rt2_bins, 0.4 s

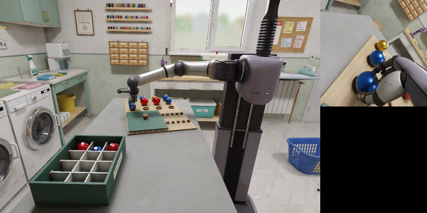R -92 -691 922, 0 0 -100, -97 -26 0, 28, tips 12 11 104, 13 66 105, 5 37 58, -8 34 52. Base. Camera 973 -347 1315, -93 -14 -34, -15 99 2

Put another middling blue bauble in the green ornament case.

0 129 128 141 128 128 128 215 128 128 128 128 128 128 128 128 128 128 128 128 128 128 128
